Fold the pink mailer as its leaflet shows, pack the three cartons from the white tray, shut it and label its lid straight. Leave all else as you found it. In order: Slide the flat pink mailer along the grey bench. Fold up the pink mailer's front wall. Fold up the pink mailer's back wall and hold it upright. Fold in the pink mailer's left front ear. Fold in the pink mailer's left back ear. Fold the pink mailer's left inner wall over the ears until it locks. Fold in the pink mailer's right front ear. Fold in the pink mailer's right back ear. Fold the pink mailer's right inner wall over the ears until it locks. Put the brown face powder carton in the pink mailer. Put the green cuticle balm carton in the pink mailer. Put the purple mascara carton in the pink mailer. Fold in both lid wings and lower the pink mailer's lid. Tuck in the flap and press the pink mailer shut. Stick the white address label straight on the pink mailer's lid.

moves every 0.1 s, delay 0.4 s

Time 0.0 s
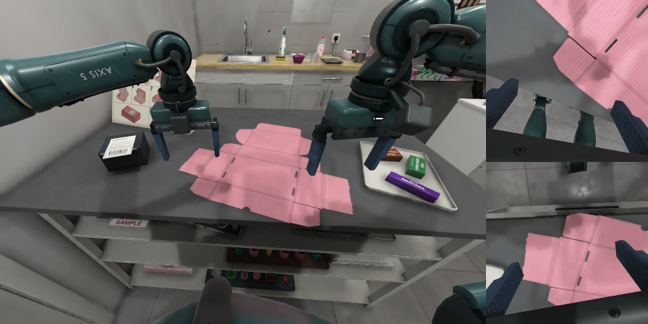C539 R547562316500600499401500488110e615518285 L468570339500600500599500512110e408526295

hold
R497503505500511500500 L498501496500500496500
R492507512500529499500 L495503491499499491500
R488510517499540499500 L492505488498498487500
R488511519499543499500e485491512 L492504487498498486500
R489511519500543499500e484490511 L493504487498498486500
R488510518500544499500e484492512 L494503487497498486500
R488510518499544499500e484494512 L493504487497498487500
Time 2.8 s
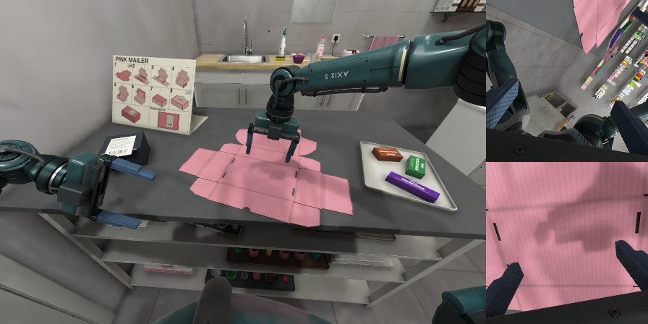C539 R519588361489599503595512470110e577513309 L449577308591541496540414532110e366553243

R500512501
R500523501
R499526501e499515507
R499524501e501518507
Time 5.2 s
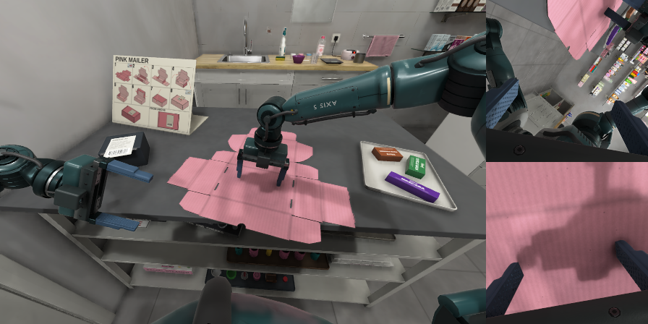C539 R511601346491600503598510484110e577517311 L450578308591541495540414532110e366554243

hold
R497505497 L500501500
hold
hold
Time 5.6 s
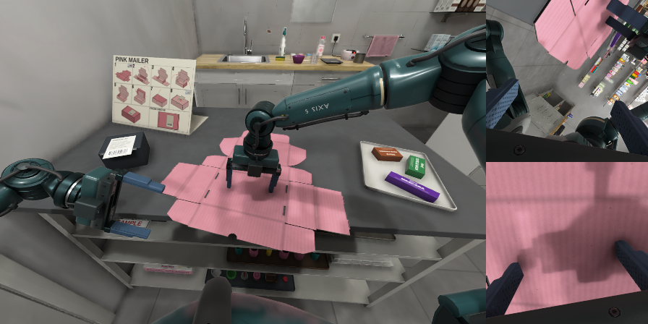C539 R505601339490600501599510496110e574516312 L454585307591541495540414532110e367556245

hold
R499505497 L499500502499501500500
R499505490 L496501507499506500500
R499505482 L493502513500511500500
R500506478 L491503516500513500500
R501506478 L491503516500513500500e511504529
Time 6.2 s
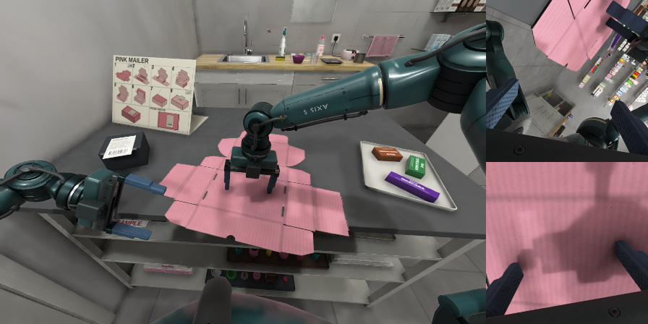C539 R504601339490599501599510496110e574516312 L454585307591541495540414532110e367556245

R501506485 L495502510500508500500
hold
hold
hold
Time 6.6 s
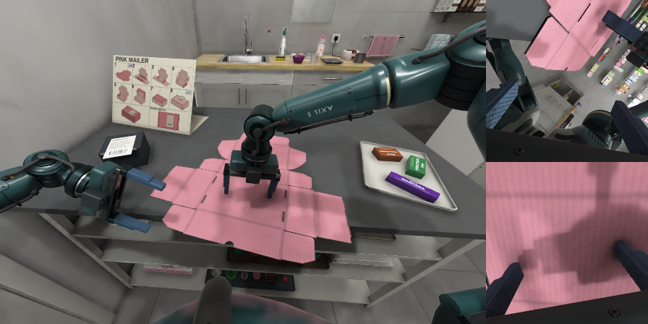C539 R504601333489599502599511496110e575514310 L450586313589541481545414526110e371559257

R500506502499507501500e497500501 L502506502501498503500
R500508506499512500500e493500502 L505513502502497506500
R500512505498509495500e486501504 L505515502502496507500
R499516503497504491500 L507514502501497506500
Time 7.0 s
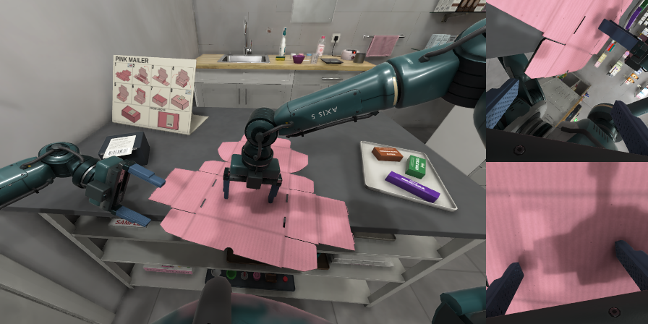C539 R504601330489599502599511496110e575514310 L450586314588541476546414523110e372559259

R499515501 L516509498500498504500
R499512501500500500500 L527503494500499501500
L532500492500500499500
L532498492499502498500
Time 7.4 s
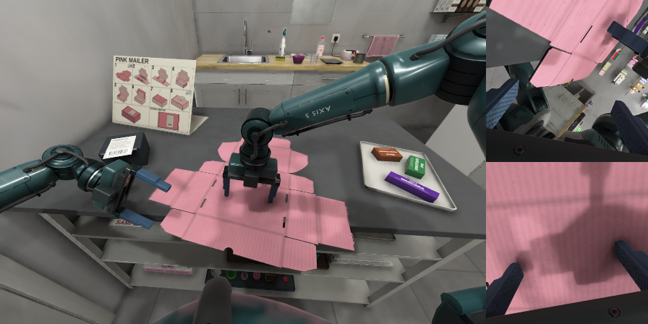C539 R504602332497600501599503486110e567513312 L451591315586548481552418524110e372559259

L533496492499502496500
L531496493499502496500
L520497496500502497500
hold
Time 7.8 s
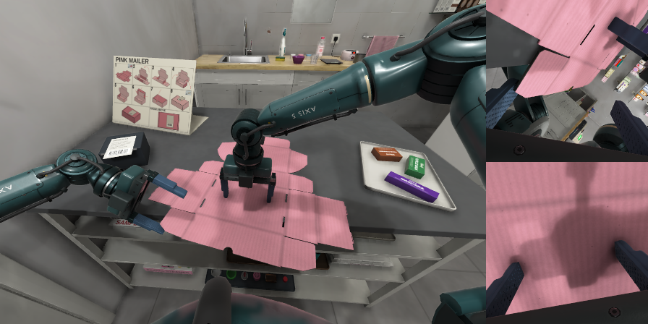C539 R504602333500600501599500485109e567513312 L463592312585550482553418524110e374561262

hold
hold
L501491505493494493490
L501484509486489488480
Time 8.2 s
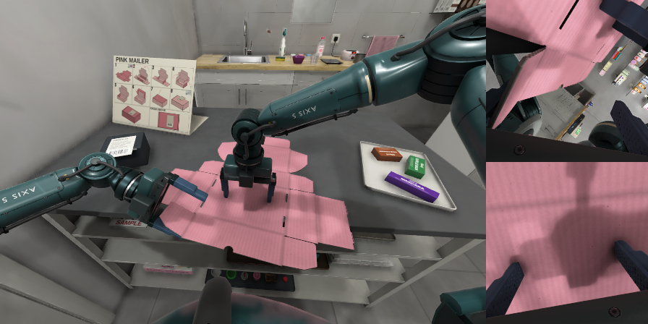C539 R504602333500600501599500486109e567513312 L473591310586546479550417523110e376563265

L500487509483489491500e497501494
L500493509482490495482e498499497
L500497508480490497500e499498499
L499499509480490498487e499500498
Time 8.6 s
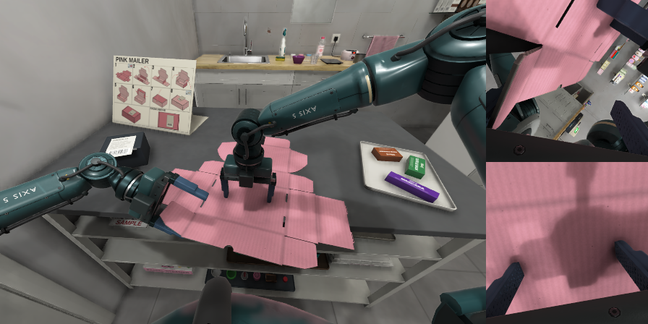C539 R504602333500600501599500486109e567513312 L473589311590540481544415530103e375564263

L499499509480490498500e499500498
L499499510480490499482
L499500510479493500500
L500500509479497501477
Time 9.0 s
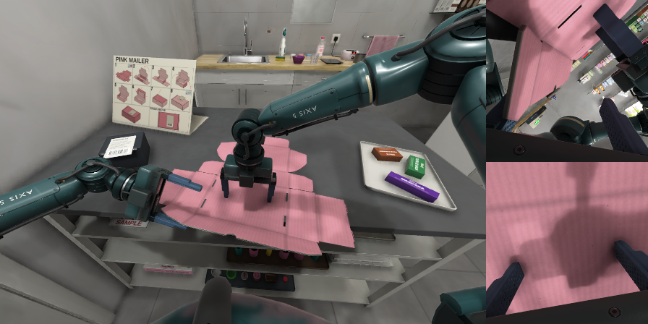C539 R504602333500600501599500486109e567513312 L472587314594530485533425557078e375563263

R501512499499501500500 L502500509479499502500
L502500509479499503481
R501512499 L502500507482498504500
L501500505486498506485
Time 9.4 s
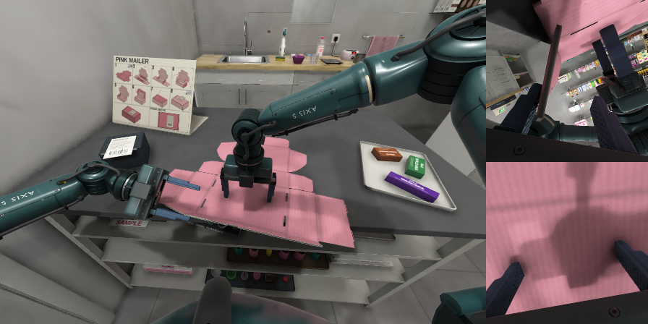C539 R504602333500600501599500486109e567513312 L472587317596526487525446580052e376563265

L501500504488498508500
L501500504488498508487
L500500503488498508500
L500500504488499508500
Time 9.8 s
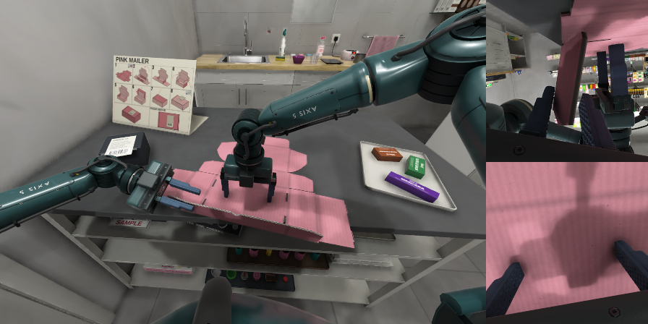C539 R504602333500600501599500486109e567513312 L472587319594527481527472592026e378561269

L501500507486499509500e507488513
L502501510484500509500e512488519
L503501511484500509500
L503502511484500509500
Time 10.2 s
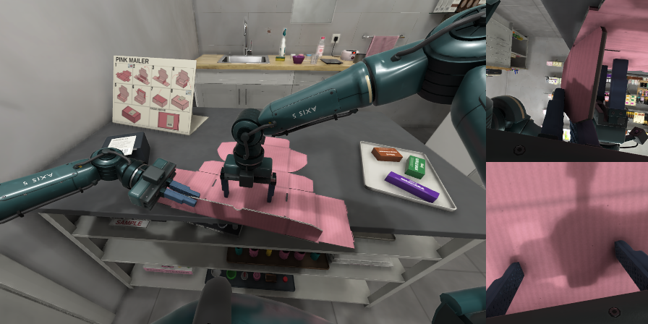C539 R504602333500600501599500485109e567513312 L473587319591535477527492596008e379558272

L503502511485500509500
L502503510486501508500
L502503509487501507500
L503505510489500506515
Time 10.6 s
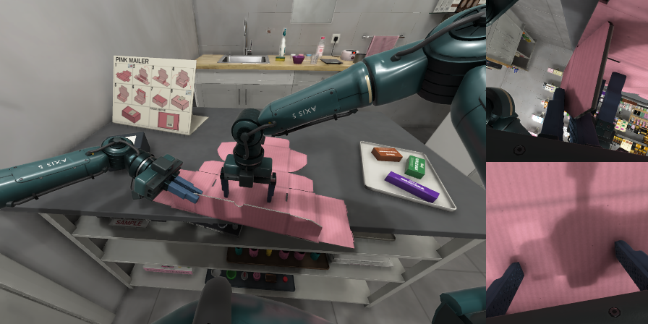C539 R504602333500600501599500485109e567513312 L474588322586541468527517595008e385554280

L505508516500501505500
L506509518510502503505
L501502505507499499500
L495495489501497493500
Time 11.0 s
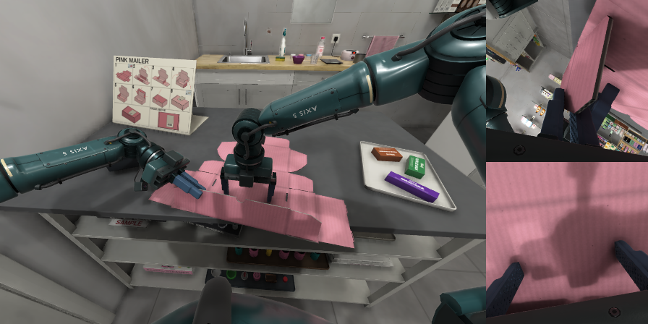C539 R504602333500600501599501485109e567513312 L475588325580542458525539588009e391552287

L493494485506497490500
L494498488516498489500
L496499490521499488500e478506475
L496499490521499488486
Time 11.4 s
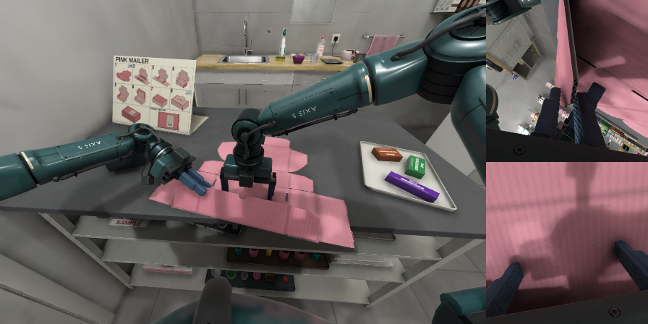C539 R504602333500600501599500485110e567513312 L476589328580546460525534591014e391553286

L496499490518500488500
L496501490516501489500
L497501491516501489500
L498501492515500489500
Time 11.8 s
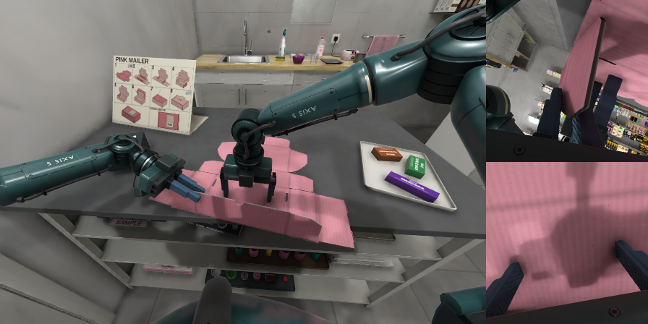C539 R504602333500600501599500485110e567513312 L474588322588539472527507596014e381556276

L499501495509500493500
L500500499503501497500
L500500501
hold
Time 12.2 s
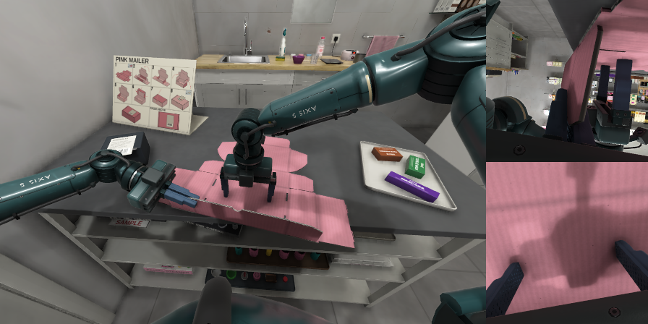C539 R504602333500600501599500485110e567513312 L472588317593531481526479594003e376561267

hold
R501494499
R502476498
R501461499
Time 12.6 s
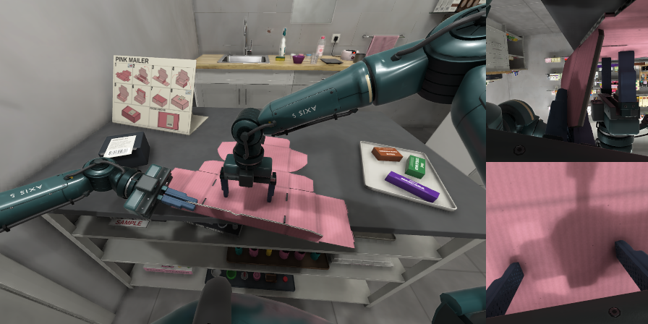C539 R504602333500600501599500485110e567513312 L472588316594529482526473593003e376561266

R500456499
R500457501
R503460502500499501500 L500499500
R516474510501497506500e527494489 L501493500500498500500
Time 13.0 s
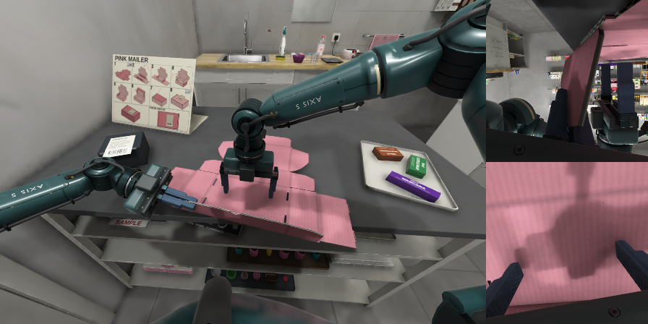C539 R504593332500600500599500485110e569509309 L472588316594528482526473593003e376561266

R530489519502495512500 L502487501500496500500
R538496523502494515500 L503484501500495501500
R539497524503494515500 L503483501500495500500
R538496524503494515500 L502482502500495500500
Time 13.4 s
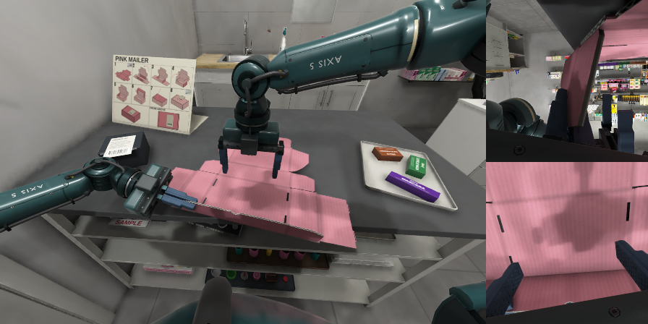C539 R507577334496600501599504487110e576504304 L472587316595528483525473593003e376561266

R537495524503494515500 L502483502500494500500
R538495524502494515500 L503483502500494500500
R538495523502494515500 L503483501500494500500
R538495523503493515500 L503483502500495500500e497489497
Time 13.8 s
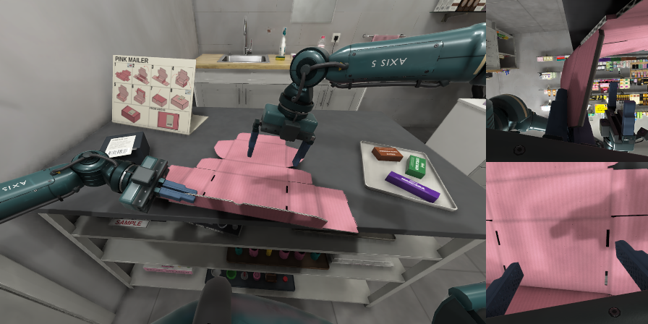C539 R523575344474596503596527496110e598513298 L473579316595529490518473594003e374557263

R538495523503493515500 L503483502500495500500
R539494523503494515500 L503484502500494500500
R535495521503494516500 L503485502500494499500
R516499514505494518500 L502490501
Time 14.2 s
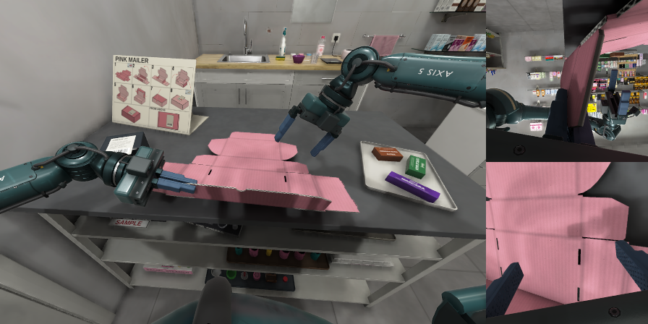C539 R540573354452588503588548507110e611525292 L475572317596529498510472596003e373554262

R497504508507494520500e505516497
R488505504507495521500
R487506503507495521500
R488511503507495519500
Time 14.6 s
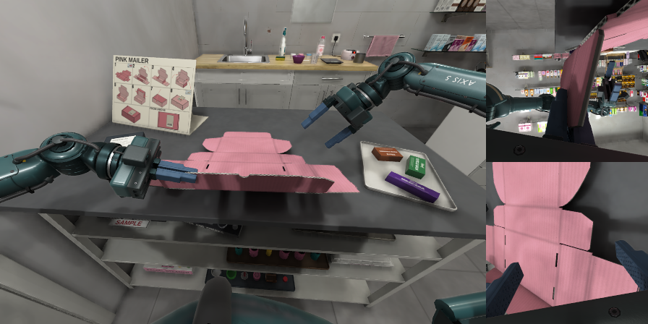C539 R553571362432573502572567517110e615533290 L476566317596528505503473596003e372551260

R491518503506496517500
R494527502503498510500
R498533501
R499522500
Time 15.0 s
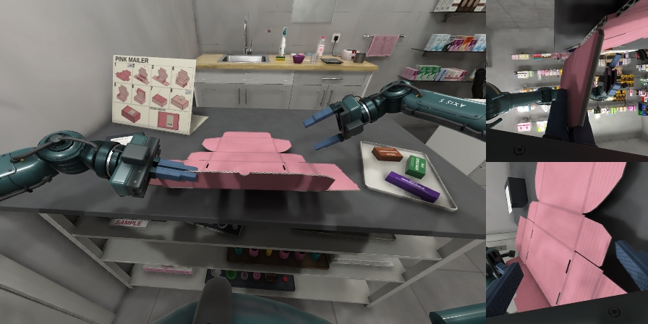C539 R548575364413549503547583530110e616541290 L476565317596528505503472596003e372551260

R500508499500500500500
hold
hold
R488500502500501500500
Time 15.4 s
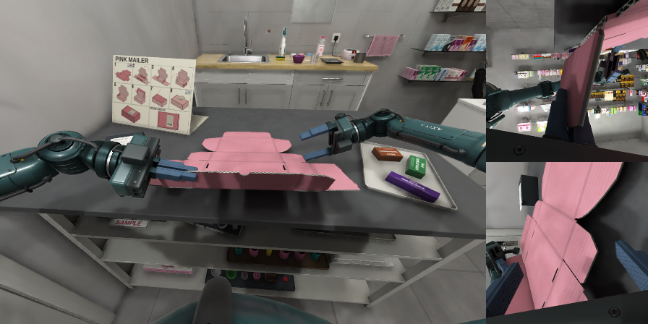C539 R547586364409541502539586533110e615548292 L476565317596528505503472596003e372551260

R476499504
R468498504500501500500
R467498502e491496510
R466498501
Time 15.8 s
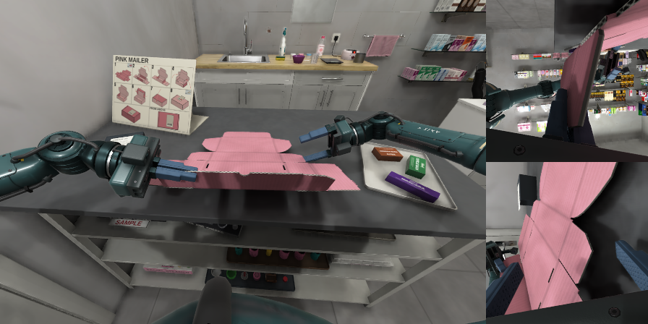C539 R545586365409540503539586533110e615548292 L476565317596528505503472596003e372551260

R468499501
R479499500
L502499501
R498499499
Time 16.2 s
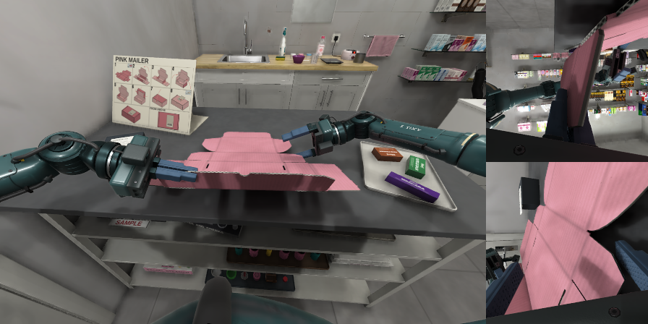C539 R531586366409541504540586533110e611548296 L476566317596529505503473596003e372551260

hold
hold
R499492499 L501507500
R500483498 L501515500
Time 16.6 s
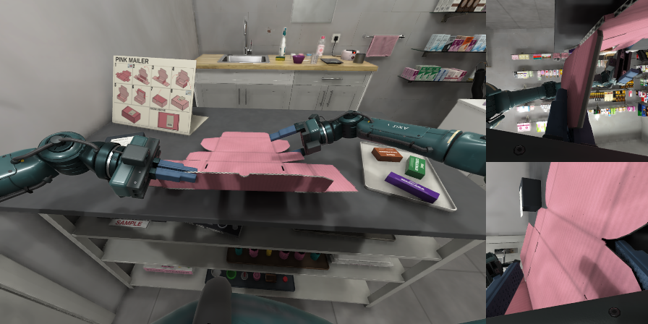C539 R526586366409541504540586533110e609547298 L476566317596529505503473596003e372551260

R500479498 L500518501
R500481498500499500487 L500517501
R501488499499496503500 L501517501
R503496500499494505477 L501516501
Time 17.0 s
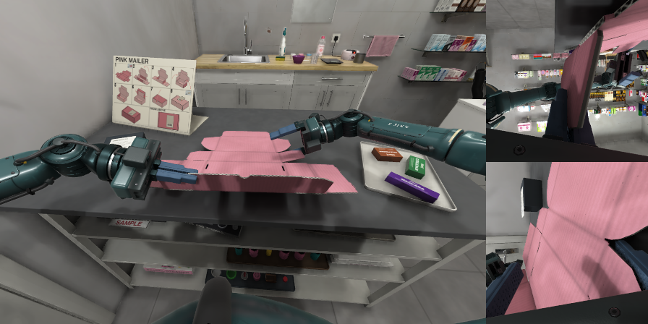C539 R526582366409541504540586533110e609546298 L476569317596528504504473596003e372552260

R504500501498493506500 L501516500
R504500501498492507481 L500516500
R505500501499492507500 L500516499
R505501501500492506481 L500515499
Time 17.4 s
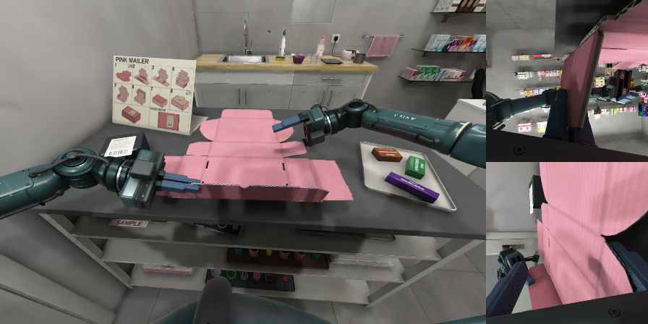C539 R527577366407537499535587534089e608546299 L476576318596528505503472596003e372556260

R503501500501493505500 L500511500
R500501500502495504480 L499507500
R499502499502496503500 L500504500
R499502499502495503480 L500504499
